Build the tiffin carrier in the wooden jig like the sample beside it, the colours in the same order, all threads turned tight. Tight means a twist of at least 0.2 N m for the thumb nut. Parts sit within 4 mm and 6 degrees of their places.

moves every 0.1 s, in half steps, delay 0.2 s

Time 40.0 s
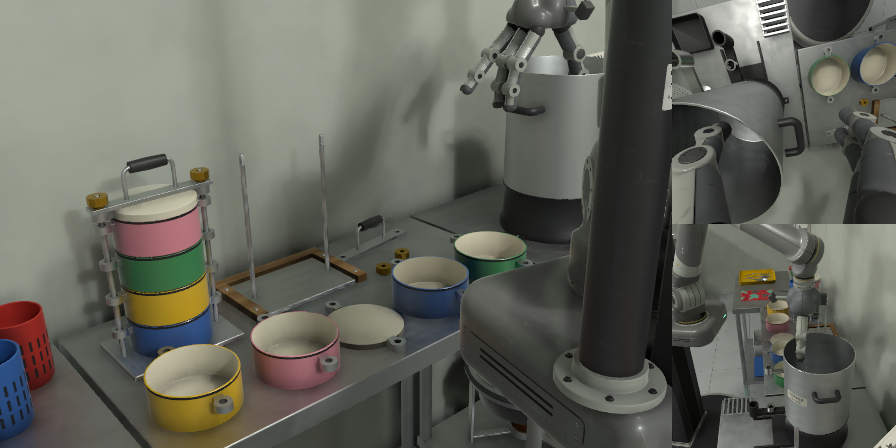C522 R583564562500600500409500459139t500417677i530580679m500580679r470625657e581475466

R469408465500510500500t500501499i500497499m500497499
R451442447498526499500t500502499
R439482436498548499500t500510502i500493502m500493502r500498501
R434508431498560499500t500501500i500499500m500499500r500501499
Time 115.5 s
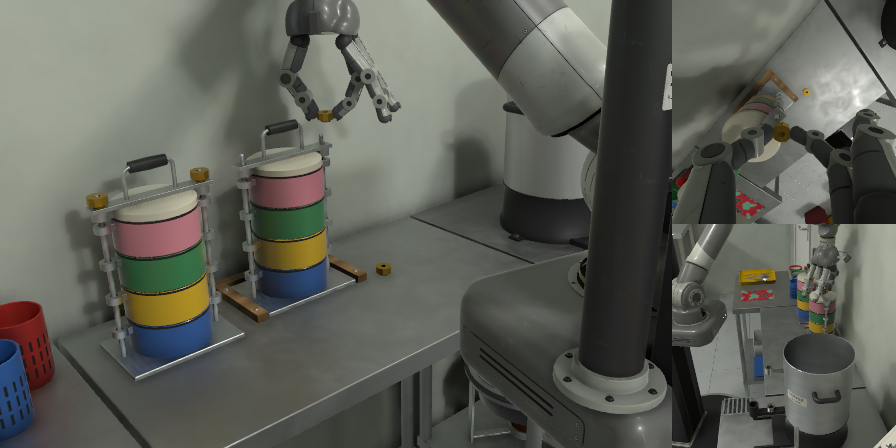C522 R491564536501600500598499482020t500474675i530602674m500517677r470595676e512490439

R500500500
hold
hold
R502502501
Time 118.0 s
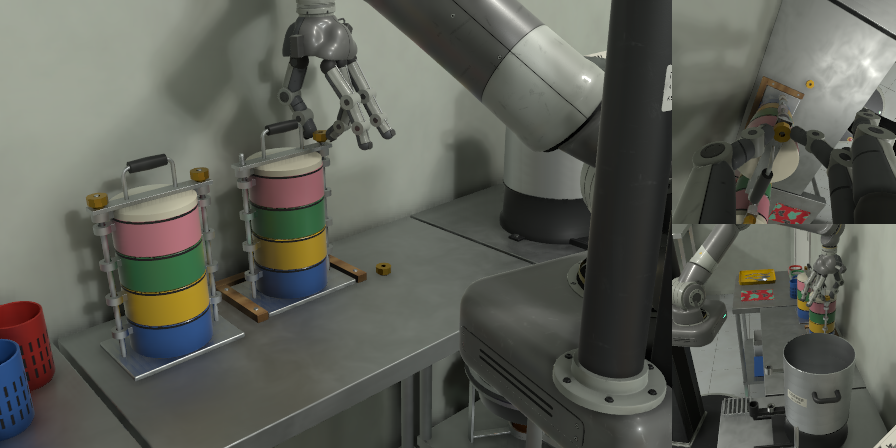C522 R490572537500600500579500438020t500475675i530602674m500518677r470595676e504499440

R496502498500608500500
R496502498500566500500
R498502499500522500500
hold
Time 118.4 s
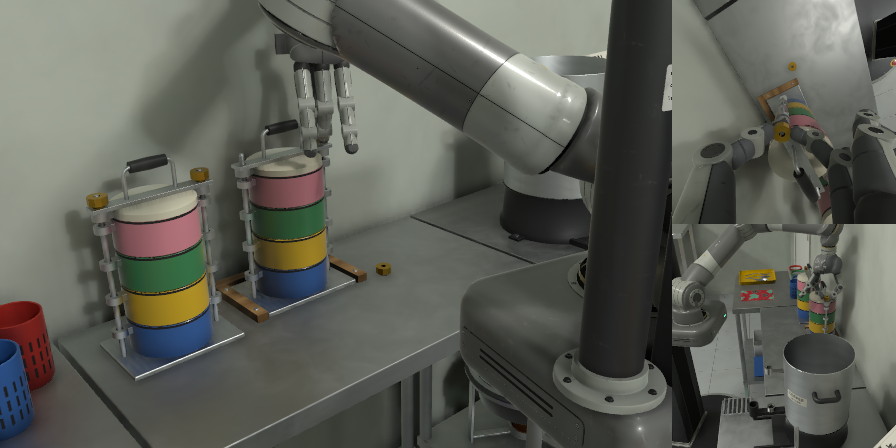C522 R490572537500600500510500400020t500475675i530602674m500518677r470595676e494512438

hold
R498502499498500499500t500506498i500503498m500491497
R498500499t500499500i500501500m500499500
Rt500499500m500501500
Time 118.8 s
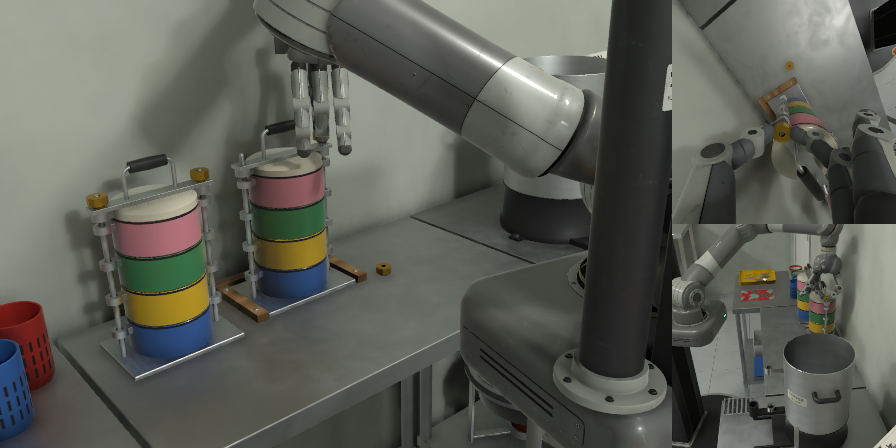C522 R490572537500600500506500400020t500475675i530602674m500518677r470595676e493513438

Rt500498500i500501499m500503500
Rt500498500
Rm500503500r500502499
Ri500505497m500504500r500505497
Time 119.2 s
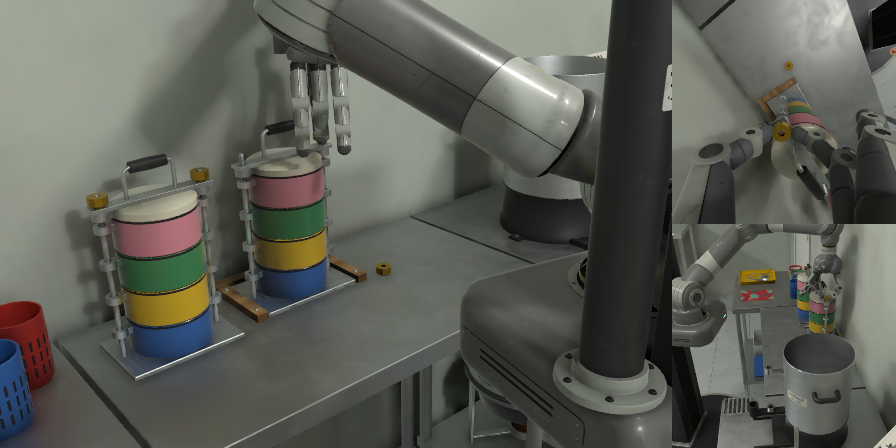C522 R489572537500600500506500400025t500472675i530601674m500520677r470595676e493513439

Ri500509495r500511494
R501498503500492500500t500501500i500515490m500503500r500516491
R500494504500478500500i500513491r500515491
R502488505500450500500i500512490r500513491
R501480503500418500500i500506495r500511492
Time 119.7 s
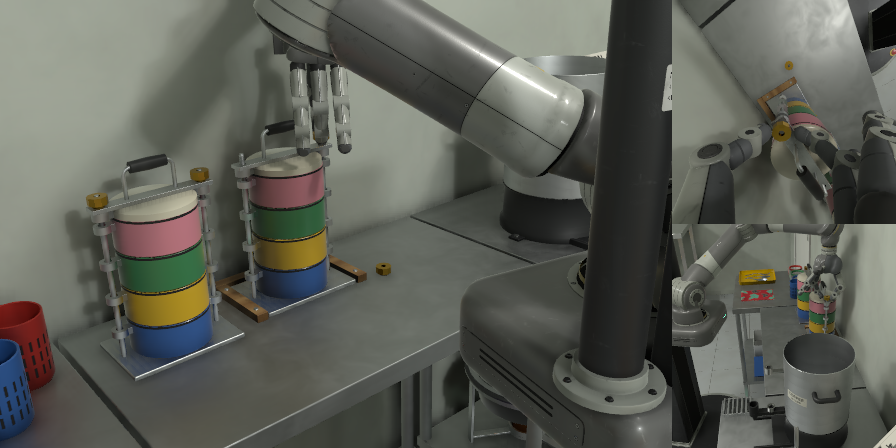C522 R489572537501600500508500400030t500471675i530611668m500524677r470605670e493513439

R502480501499422502500i500505496r500508494
R503490499499462502500i500505496m500501500r500506495
R500498500502492501500i500505496r500504497
hold
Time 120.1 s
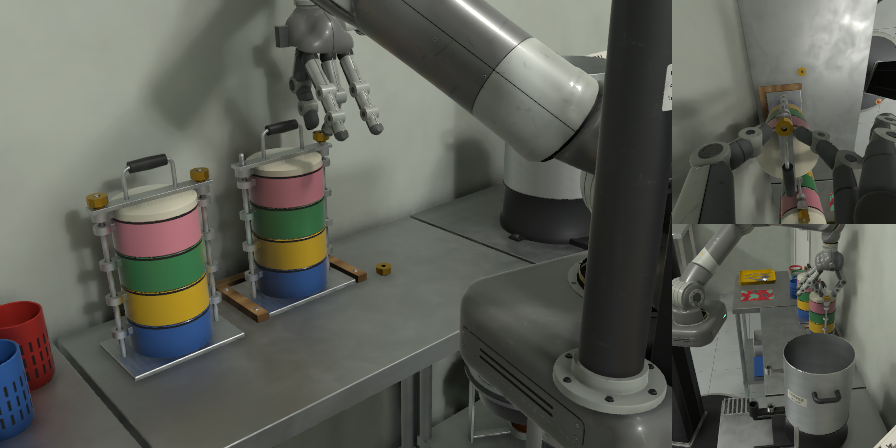C522 R490569537500600499555499416030t500472675i530619662m500525678r470620660e500503440

R500500500i500502498
R502500501500478500500t500504500m500496500
R500500500498438499500i500501499e523474503
R501500498500410500500
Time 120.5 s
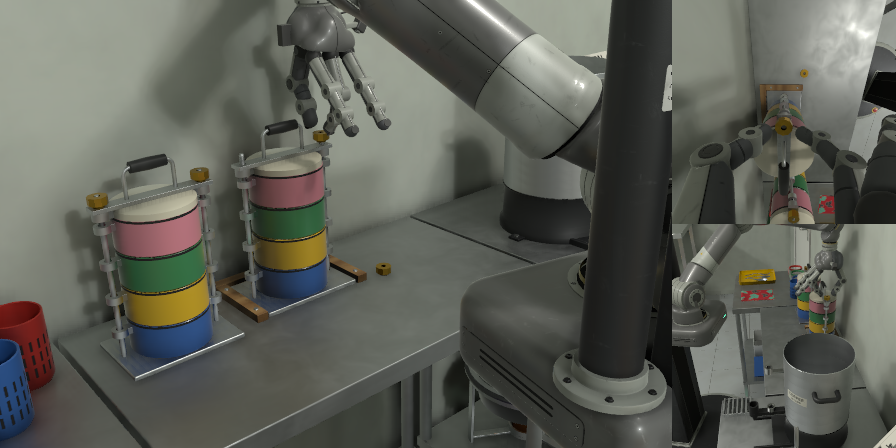C522 R489569537500600500558500418031t500472675i530624658m500526678r470625657e501502439

R503500499500402500500t500504500m500496500
R501500498500402500500t500504501
R500502500500402500500t500505499i500498501m500492498r500498501
R500504500500426500500t500502500i500500499m500498500r500500499
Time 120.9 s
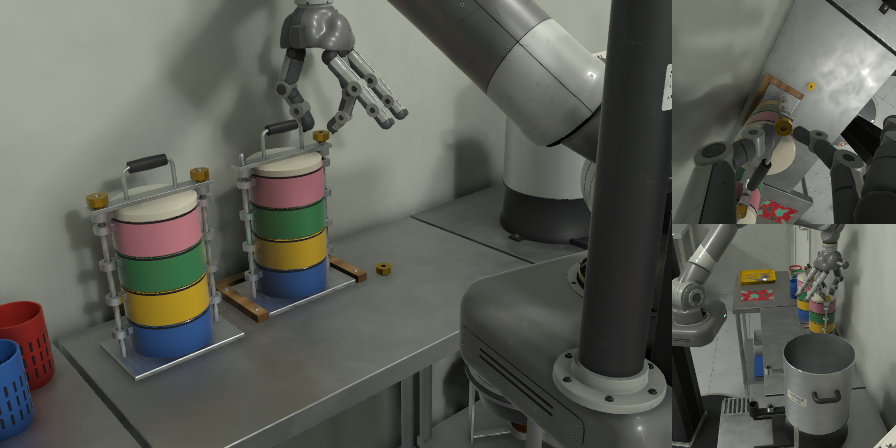C522 R490569537500600500594500466022t500476675i530624657m500522678r470624657e508495440

R500502500500466500500t500506498i500498502m500491497r500498501
Rt500499500i500502499m500502501r500502499
Rt500499501
Rm500504502
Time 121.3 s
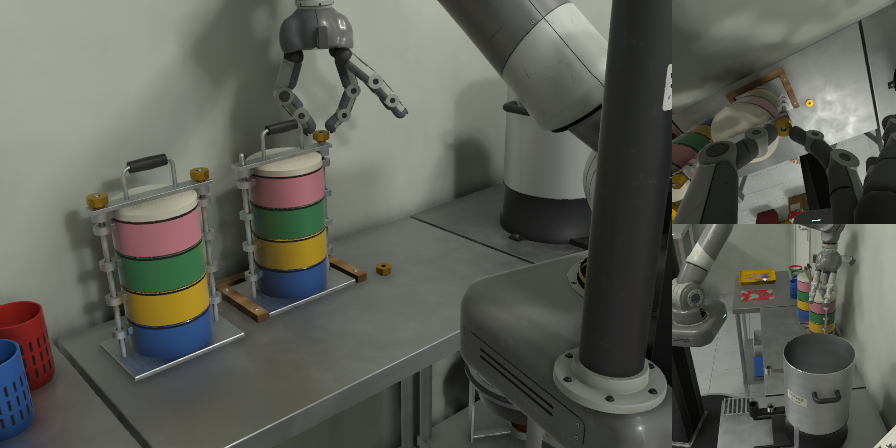C522 R490569537500600500598500519012t500480675i530623658m500516677r470623658e515489443

R502502501
R502506501
R500510500500526500500
R500510500500574500500e462530487
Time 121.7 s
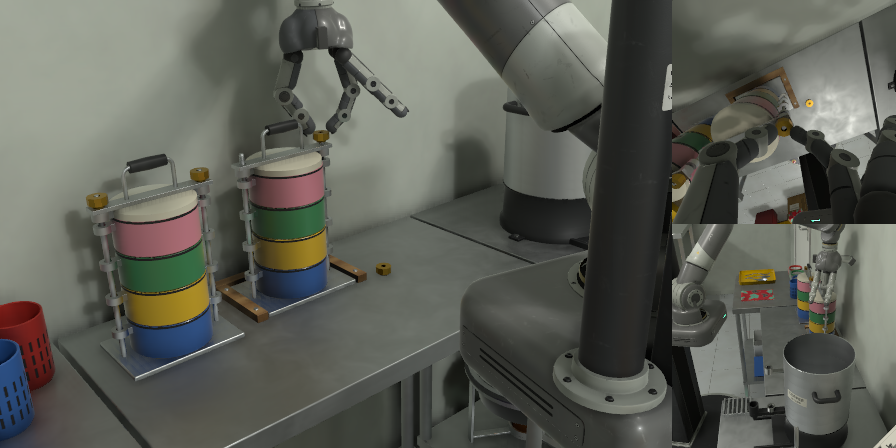C522 R490570537500600500598500519016t500479676i530625657m500519678r470625657e515489443

R500510500500604500500e446546483
R500508500500614500500m500499500
R500508500500616500500
R500508500499616497500
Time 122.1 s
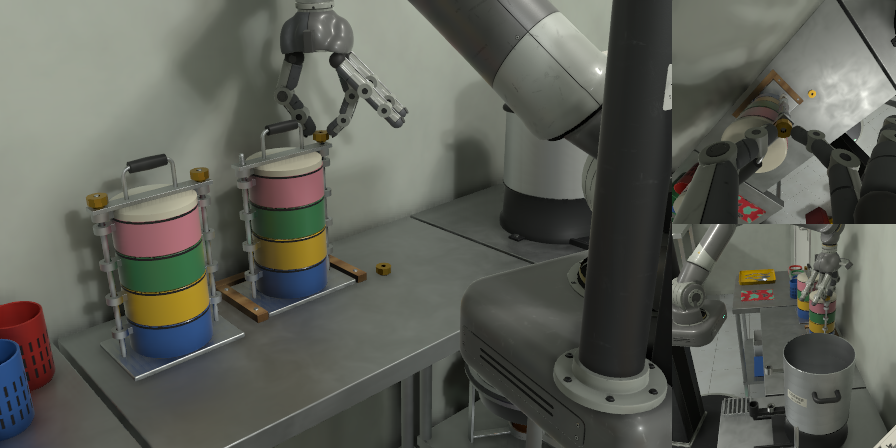C522 R490570537500600500596500472017t500479676i530625657m500520678r470625657e508494441

R500508500499616497500
R500508500500614500500
R500506500500614500500
R500502500498614499500
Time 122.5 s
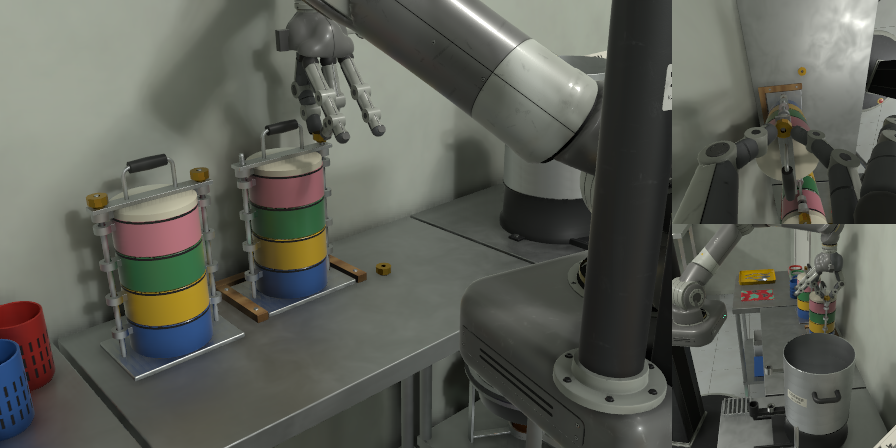C522 R489570537500600500539500408017t500479676i530625657m500519678r470625657e497507439

R500496500m500498499
R502490501498470499500
R503488499499406502500
R503494499499386502500m500500501
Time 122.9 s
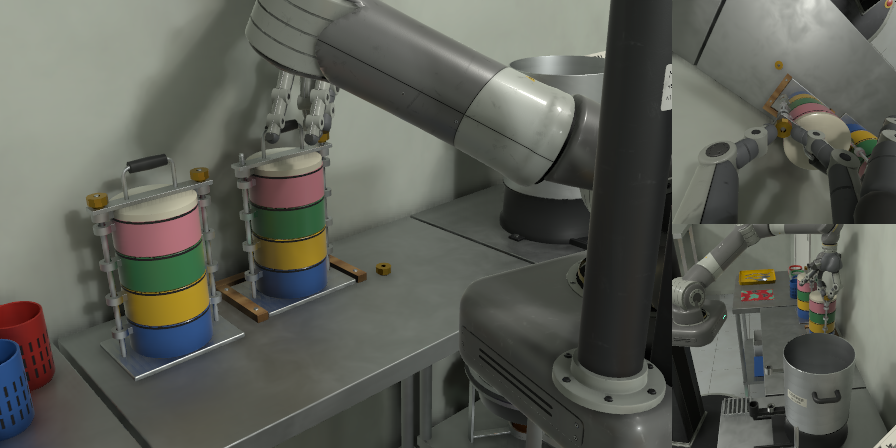C522 R489570537501600500469500405017t500479676i530625657m500519678r470625657e490518440

R500502500500386500500m500501501
R499502502500388500500m500501500
R502498501500386500500
R502496501500388500500e546452506
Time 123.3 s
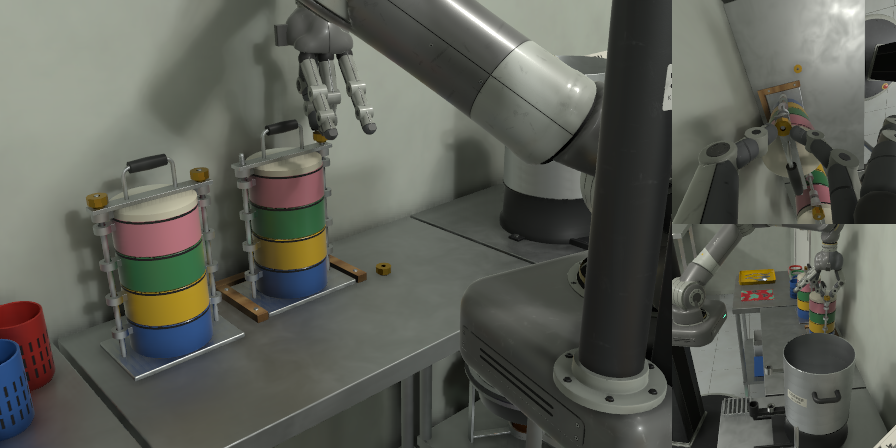C522 R489569537500600500546500411016t500479676i530625657m500518678r470625657e499504439

R500502500502388501500
R500510500502386501500
R500510500500440500500
R500510500500534500500
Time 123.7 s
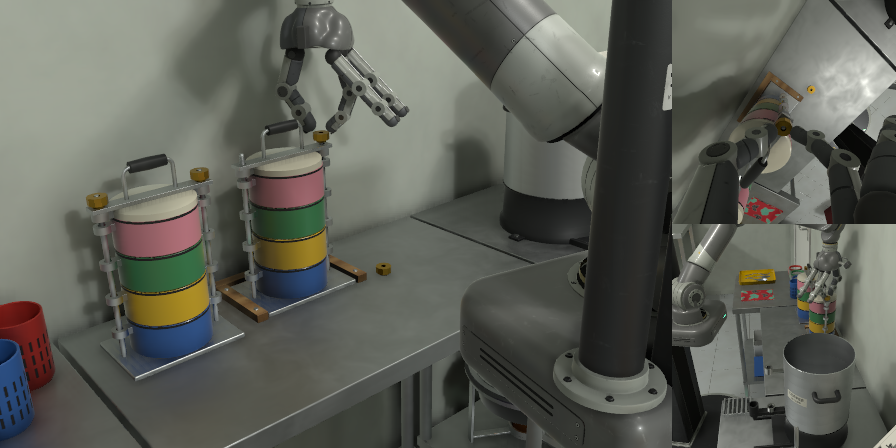C522 R490569537500600500598500479016t500479676i530625657m500519678r470625657e510493441

R498512499500596500500
R499508497500616500500e443552484
R500506500500616500500m500498500e441560487
R500506500498616499500
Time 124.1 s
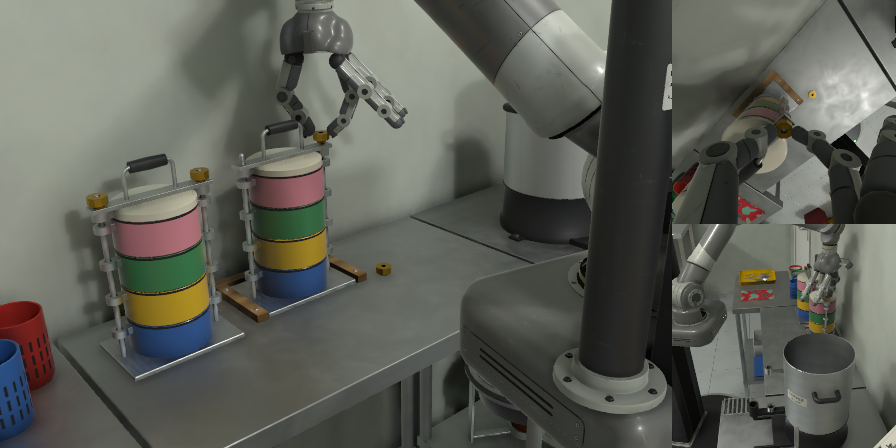C522 R489571537500600500596500473018t500479676i530625657m500520678r470625657e509493441

R500506500498618499500
R500506500500618500500t500502499m500497500
R500504500501616498500
R500500500498616499500
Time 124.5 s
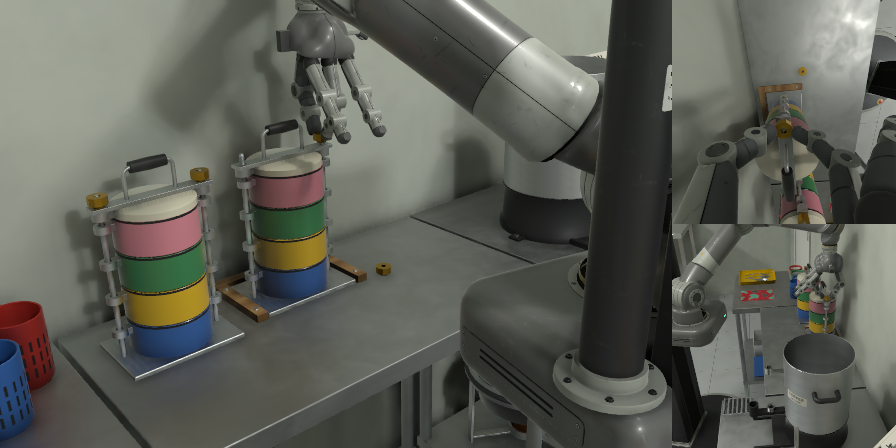C522 R489571537500600500540500408019t500478676i530625657m500520678r470625657e498506439

R500494500498564499500m500497500
R500488500500470500500t500503499
R501486498499408502500m500496499
R503494499499390502500t500501500m500498499
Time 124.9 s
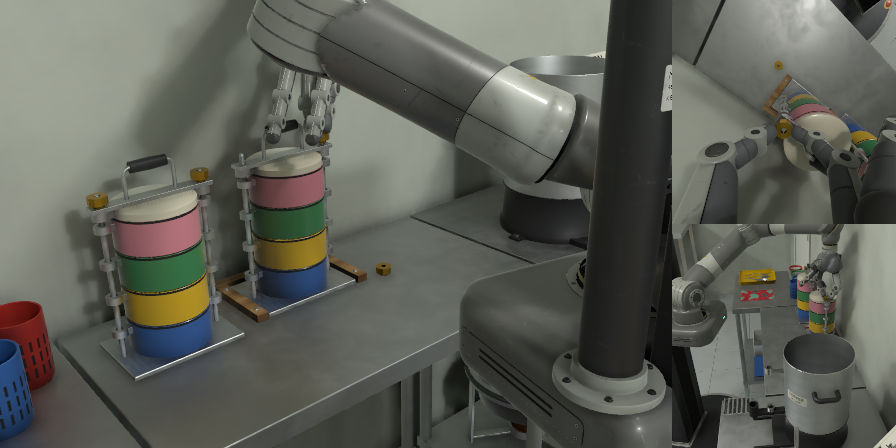C522 R489570537501600500470500405019t500478676i530625657m500520679r470625657e491518440

R501502503500386500500t500500501m500501500
R500502500500386500500t500499501
R500498500500388500500
R500496500502388501500m500501500
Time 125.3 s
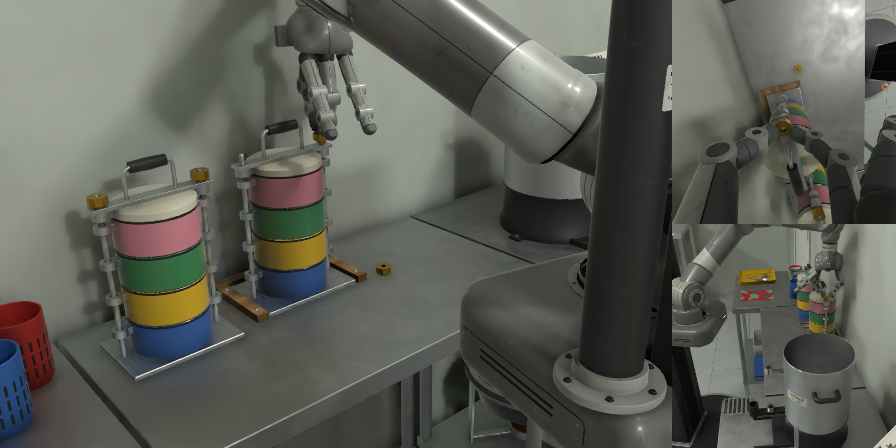C522 R490569537500600499546499411014t500480675i530625657m500517678r470625657e500504439

R500500500502388501500e545458508
R502508501500388500500
R500514500
R500512500500532500500
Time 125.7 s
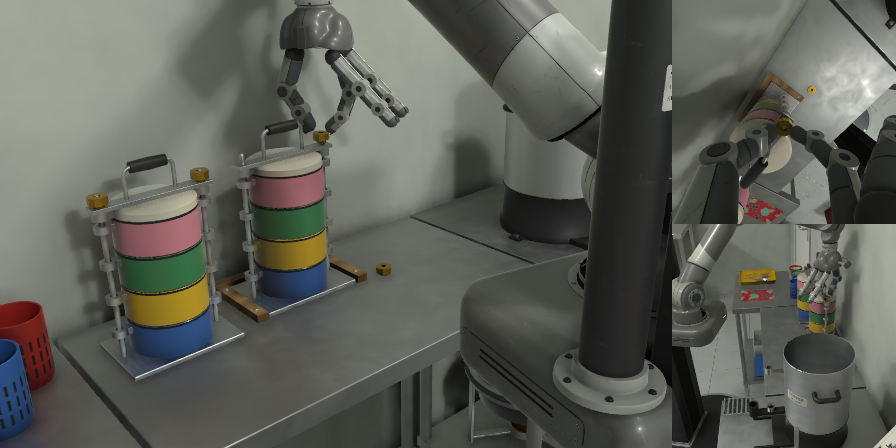C522 R490569537500600500598500479016t500479676i530625657m500519678r470625657e511492441

R498512499500596500500
R498510499500616500500
R500506500500618500500
R500506500500618500500m500498499e440564489
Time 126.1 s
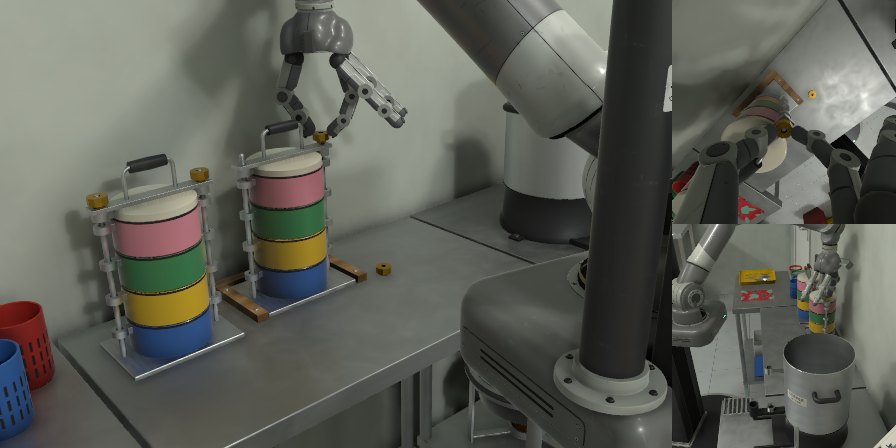C522 R489571537500600500596500473018t500479676i530625657m500520678r470625657e510493441

R498506499498618499500t500501499m500497499
R498506499498618499500
R500504500500616500500t500502499m500497499
R500498500501616498500t500503499m500496498
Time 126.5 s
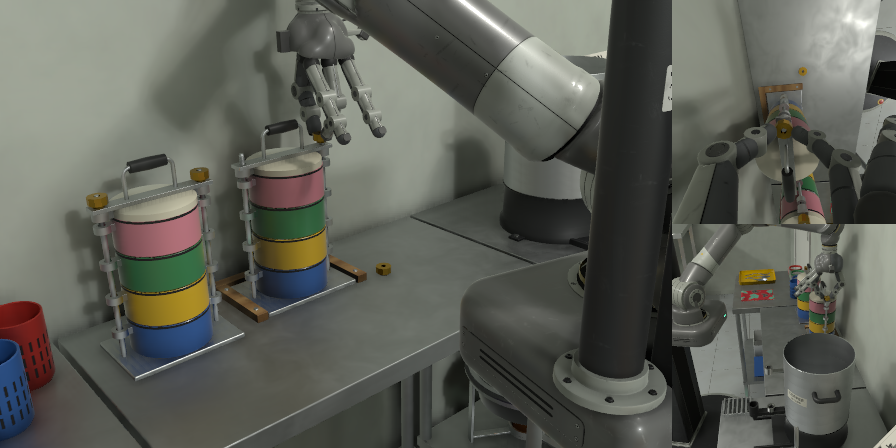C522 R489571537500600500540500408019t500478676i530625657m500520678r470625657e498505439

R498494499498564499500t500506498i500497502m500492497r500497502
R500488500498470499500i500495504r500495504
R502486501500408500500t500505499i500495504r500495504
R500494500499390502500i500492506r500492506
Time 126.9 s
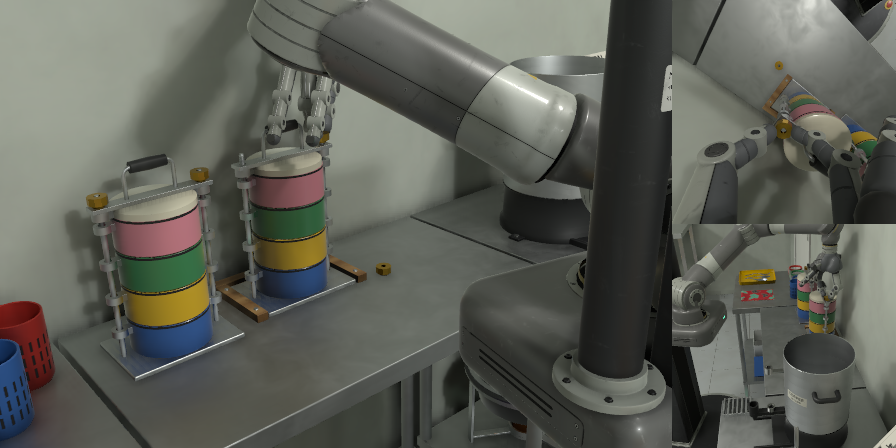C522 R489571537500600500470500405017t500478676i530624658m500519677r470624658e491517440

R500500500499386502500t500497501i500504496m500505502r500504496
R502500501502386501500
R500498500502386501500t500497501m500505502
R500498500500388500500
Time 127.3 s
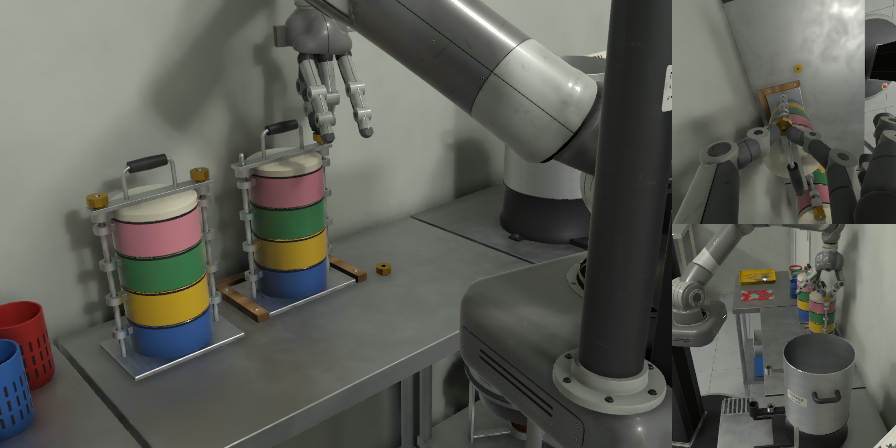C522 R489569537500600499546499411008t500482675i530617663m500514676r470617663e500503440

R500502500500388500500
R500508500500388500500r500501500e541466513
R500512500500440500500
R500512500500534500500
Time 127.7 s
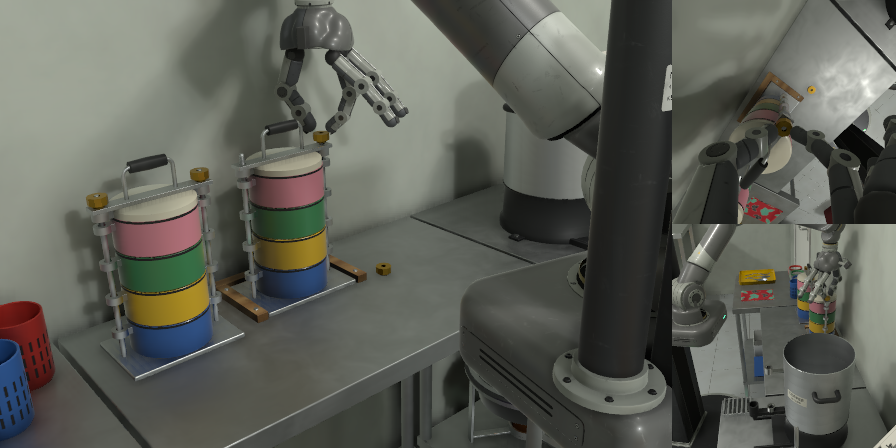C522 R489569537500600500598500479015t500480675i530624657m500519678r470624657e512491442

R500512500500596500500
R498510499500616500500m500500501
R500508500500618500500t500499501
R498508499500618500500
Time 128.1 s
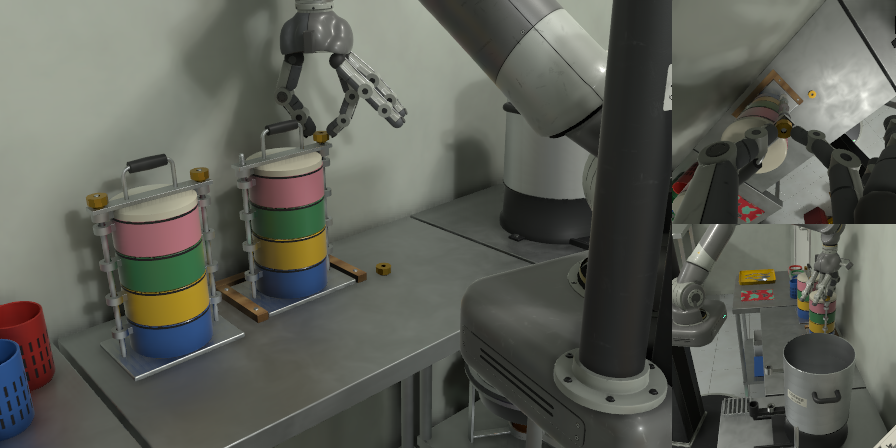C522 R490571537500600500596500473017t500480675i530624657m500519678r470625657e510493442

R500508500499616497500m500498500e443568492
R500506500498616499500m500497500e445574498
R500504500500616500500m500497499
R500500500500616500500m500496499
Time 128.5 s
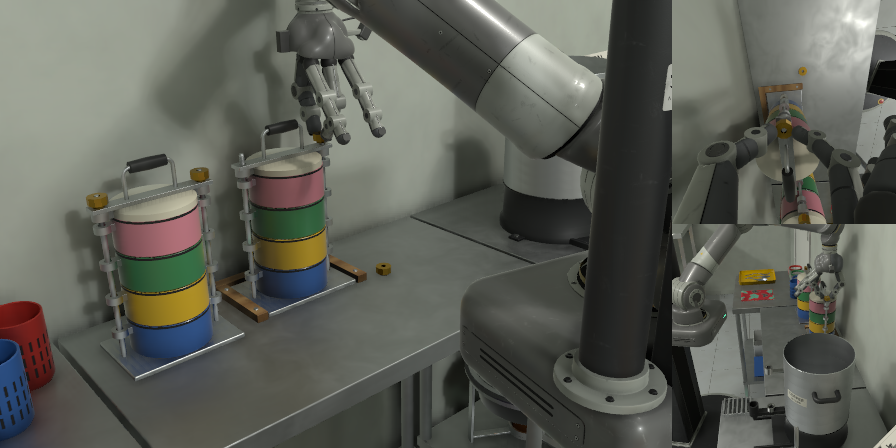C522 R489571537500600500540500408019t500478676i530624657m500521679r470625657e499505439

R498494499t500501500
R500488500498472499500t500502500m500496499
R500486500500434500500
R500492500500460500500m500498499
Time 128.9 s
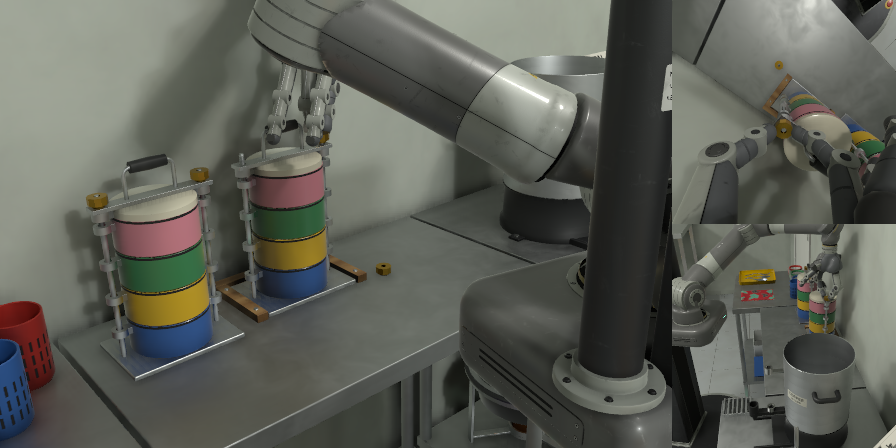C522 R489571537500600500469500405019t500477676i530624657m500520679r470625657e491517440

R498498499500490500500m500501500
hold
hold
hold
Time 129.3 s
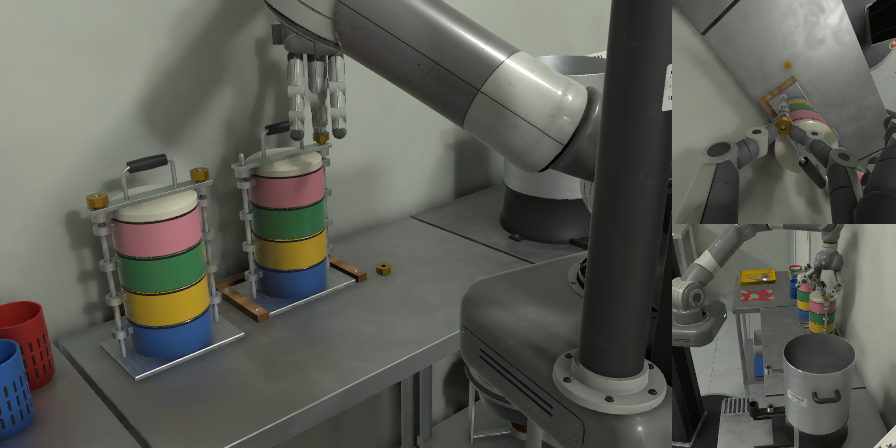C522 R489569537500600500500500400014t500479676i530624657m500517678r470625657e495511439

R500502500500452500500m500501500
R502502501500402500500
R504500500500386500500
R502500501500388500500
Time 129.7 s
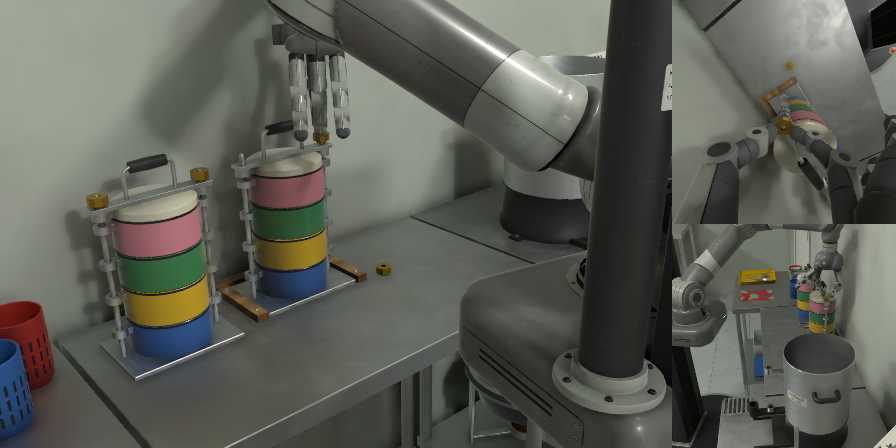C522 R489569537500600500505500400015t500479676i530624657m500518678r470625657e496508439

R498498499500388500500
R500498500500386500500
R500506500499386502500
R499512502500404500500
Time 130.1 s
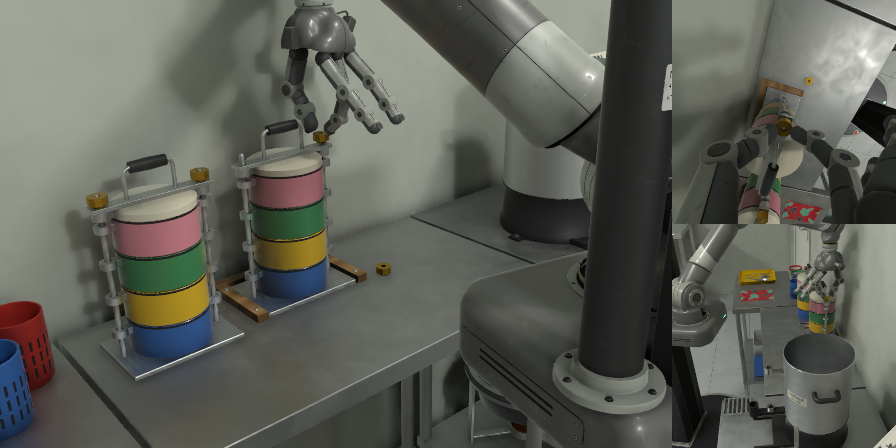C522 R490569537500600500586500448016t500479676i530624657m500519678r470625657e507495440

R500512500500486500500
R501512498500572500500t500500499e464528488
R500512500500610500500e444546482
R500508500500618500500
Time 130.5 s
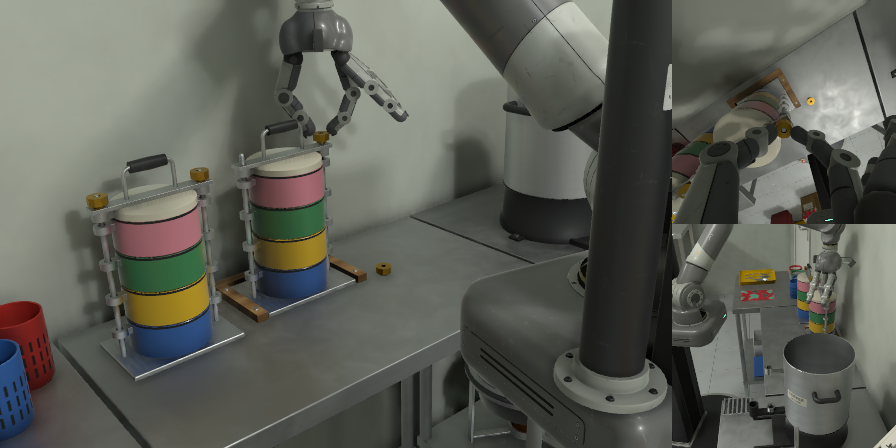C522 R490570537500600500600500502016t500479676i530624657m500519678r470625657e515489443

R500508500500618500500
R500508500499616497500m500498500
R500506500499616497500
R500506500500618500500
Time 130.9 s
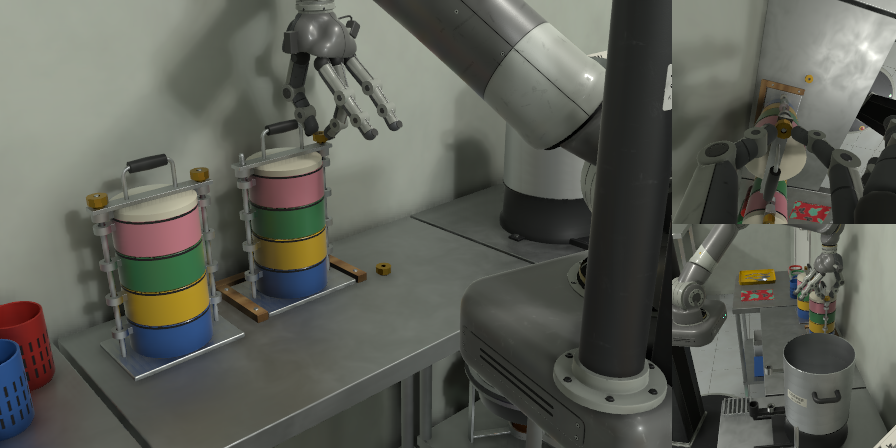C522 R489571537499600500568501426018t500479675i530624657m500520678r470625657e503499439

R500502500500618500500t500501501m500497500
R497498501500600500500
R499492502500518500500
R500486500500432500500
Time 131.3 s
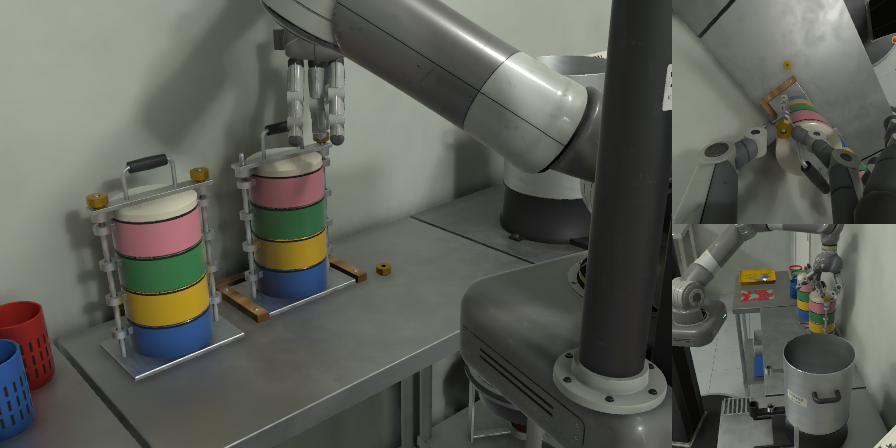C522 R489571537500600500486500401019t500478676i530624657m500520678r470625657e493513439

R501490498499396502500m500496499
R500498500500388500500m500499500
R500502500500386500500m500501500
R500500500500388500500
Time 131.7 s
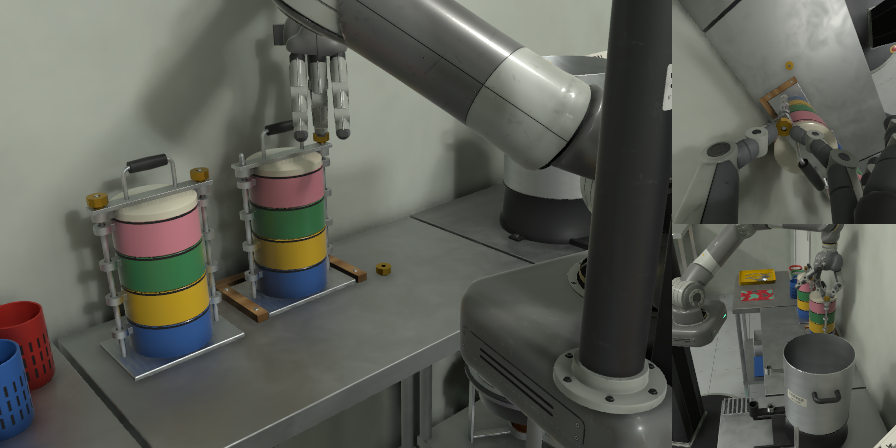C522 R489569537500600500514500401015t500479676i530624657m500518678r470625657e497507439

R502498501500388500500
R500498500500388500500
R500504500500388500500
R500510500500402500500e535474512
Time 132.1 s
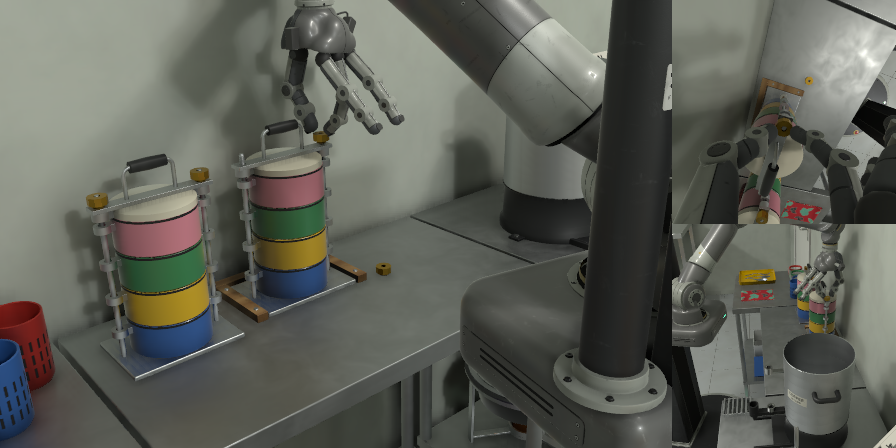C522 R489569537500600500586500449016t500479676i530624657m500518678r470625657e508494441

R500512500500484500500e498502499
R500512500500572500500e464528488
R500512500500610500500t500500499
R500510500500618500500
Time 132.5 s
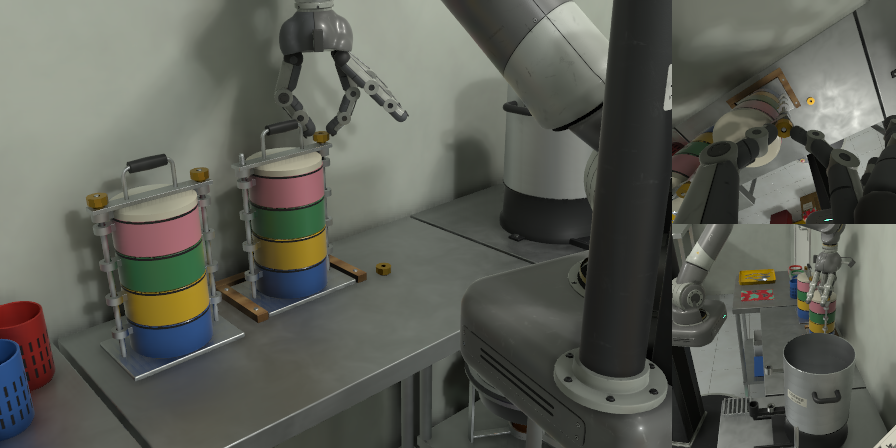C522 R490570537500600500600500502016t500479676i530624657m500518678r470625657e515489443

R500510500500618500500
R498508499500618500500
R498508499500618500500
R499506502498616499500
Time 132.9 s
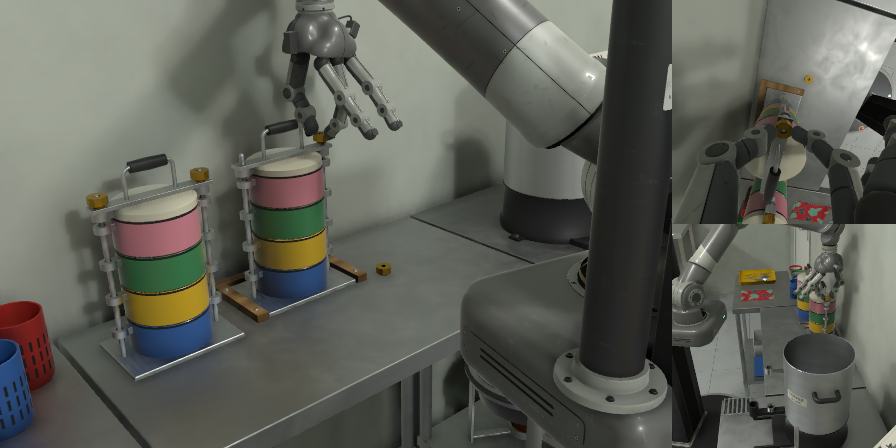C522 R490571537500600500568500426018t500478676i530624657m500520678r470625657e504498440

R499502502498616499500
R499498502500600500500m500497499
R498490499500520500500
R500486500500432500500
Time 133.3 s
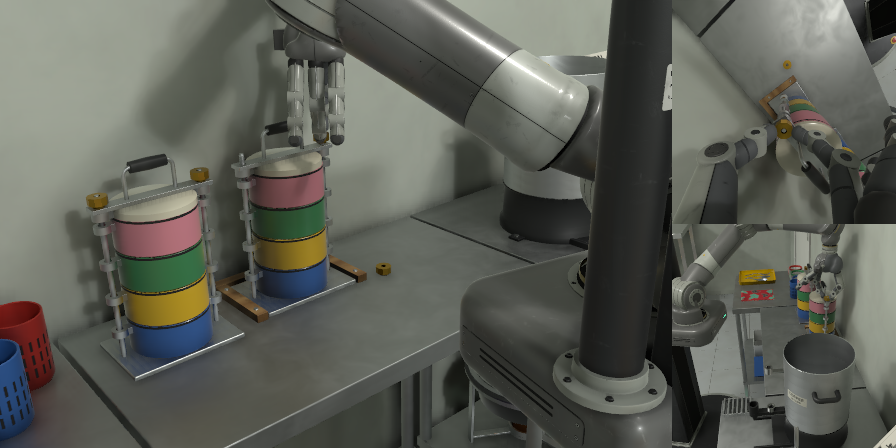C522 R489571537500600500497500400019t500478675i530624657m500521679r470625657e494512439

R502490501500394500500t500502500m500497499
R500498500500388500500t500501500m500499500
R500502500500386500500m500501500
R502500501500386500500
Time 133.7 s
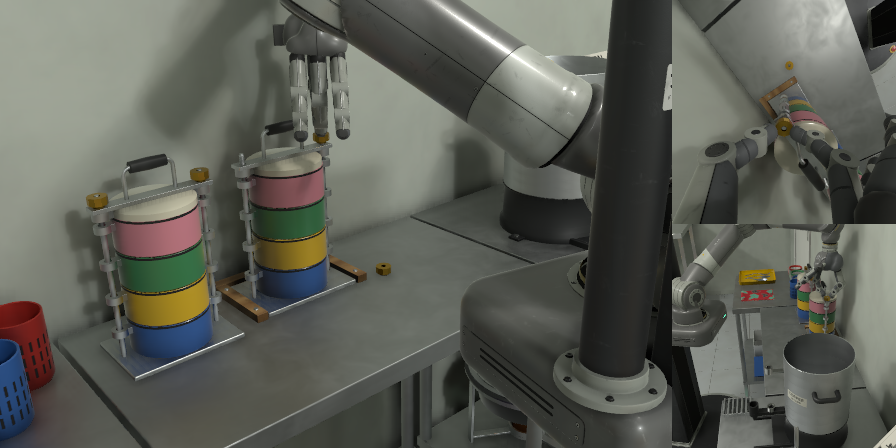C522 R490569537500600500515500401016t500479675i530624657m500518678r470625657e498506439

R502498501500388500500
R500498500500388500500e546460511
R500504500500388500500
R500510500500404500500
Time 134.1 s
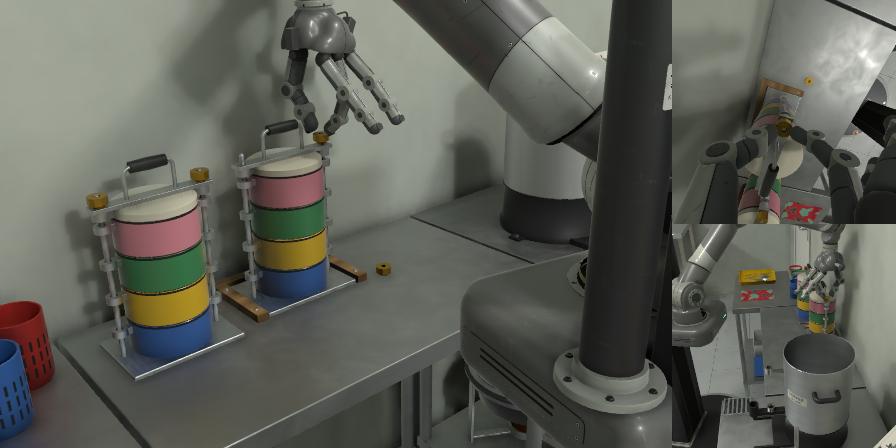C522 R490570538500600500586499449016t500479675i530624657m500519678r470625657e509494441

R500512500499484502500
R500512500500572500500
R499512497500610500500m500500501e445542480
R499510497500616500500t500500501
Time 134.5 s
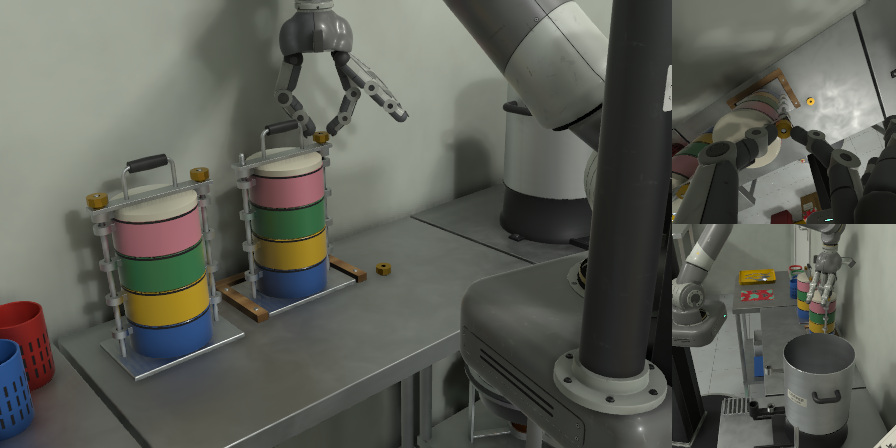C522 R490571538500600500600500502016t500479675i530624657m500519677r470625657e515489444

R500508500500618500500
R500508500501618498500m500497500
R498506499498618499500
R498504499498618499500m500496499
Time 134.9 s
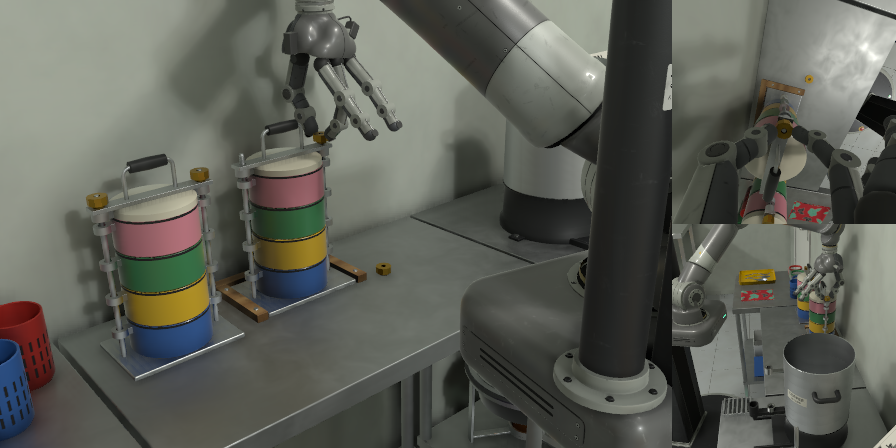C522 R489571537500600500568500426019t500478676i530624657m500521679r470625657e504498440

R499502502500616500500m500495499
R497496501500600500500m500495498
R498490499500518500500t500503499m500494498
R500486500500432500500
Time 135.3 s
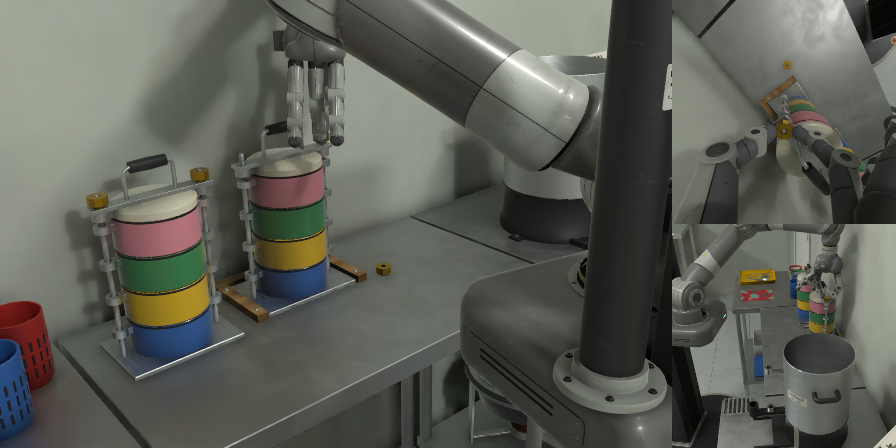C522 R489571537500600500486500401020t500478677i530624657m500521679r470625657e494512439

R503488499500394500500m500494498
R502498501500388500500t500501500m500499500
R499502502500386500500m500502501
R500500500500386500500t500499500m500503501
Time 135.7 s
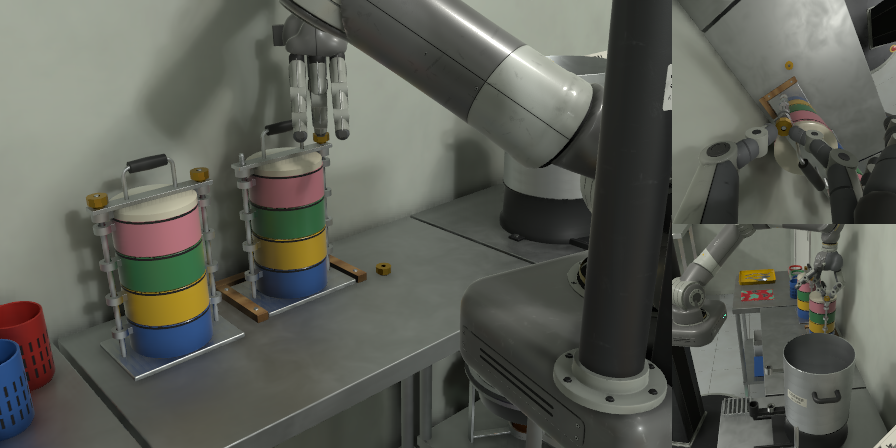C522 R489569537500600500514500401013t500480676i530624657m500516677r470625657e498506439

R502498501500388500500
R502498501500388500500
R500504500500388500500
R500512500499404502500
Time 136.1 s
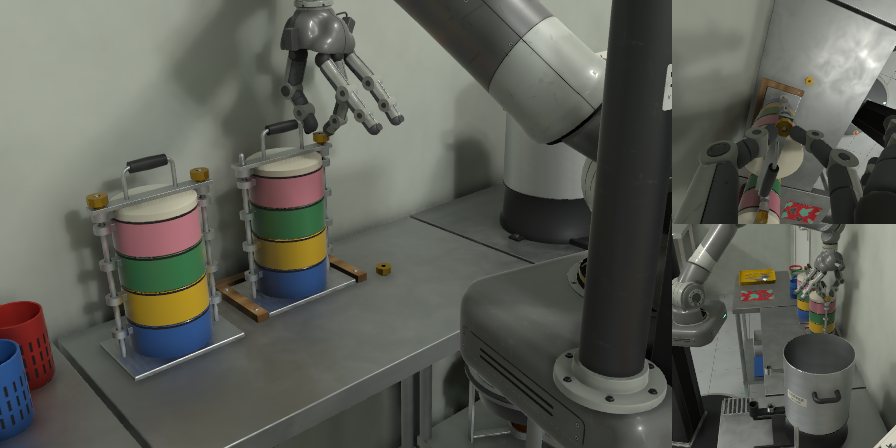C522 R489570538500600500586500449015t500479676i530624657m500518678r470625657e509494441

R500512500500484500500e499502502
R500512500500572500500e461528484
R496512498500610500500
R498508499500616500500t500501500
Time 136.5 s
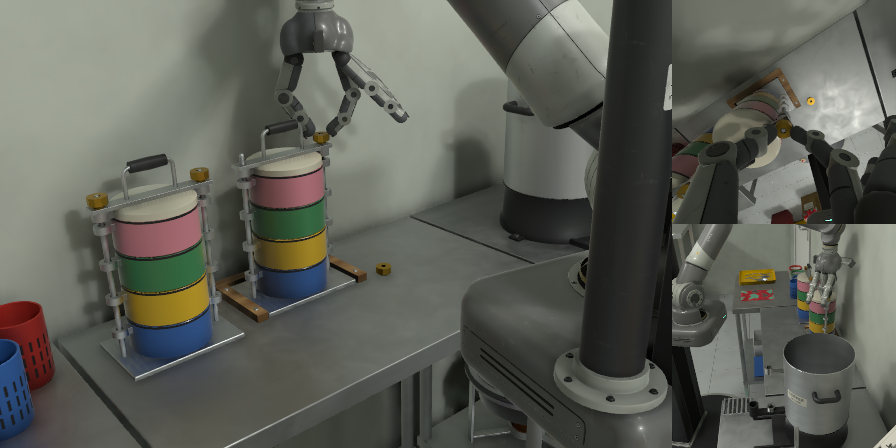C522 R490571538500600500600500508016t500479676i530624657m500518678r470625657e516489444

R500506500500618500500
R498506499500618500500m500497499
R498506499500618500500m500496499
R498506499498618499500
